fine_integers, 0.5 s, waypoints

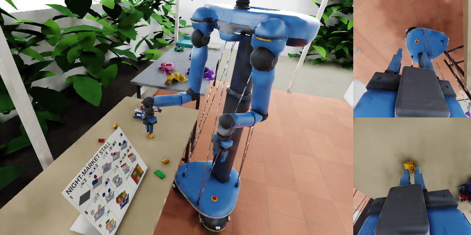R 409 -264 51, 0 0 -100, 33 -94 0, 16. L 261 230 145, 0 0 -100, 0 -100 0, 50. Base. Camera 929 722 898, -50 -67 -55, -82 58 5
40895,-26379,5077,-30964,-5268,48,1554,26057,22960,14519,-31390,21,15,4988,0,0,0

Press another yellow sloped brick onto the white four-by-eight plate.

40950,-26369,3157,-30920,-5261,-68,1554,26059,22944,14520,-31389,21,17,4988,4,1,6
